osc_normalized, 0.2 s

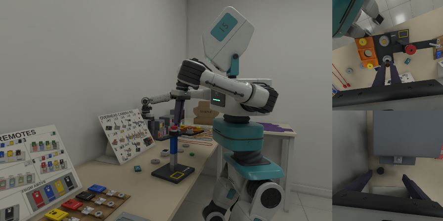R 510 -567 59, 0 0 -100, -81 59 0, 111. L 344 -48 248, 14 -6 -99, 67 74 5, 15. Base. Camera 506 967 429, -10 -99 -12, -99 10 0

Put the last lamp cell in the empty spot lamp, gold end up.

[0.000, 0.000, 0.000, 0.000, 0.000, 0.000, -0.73, -0.001, 0.005, 0.037, 0.011, 0.017, 0.000, 0.99, 0.000, 0.000, 0.000]
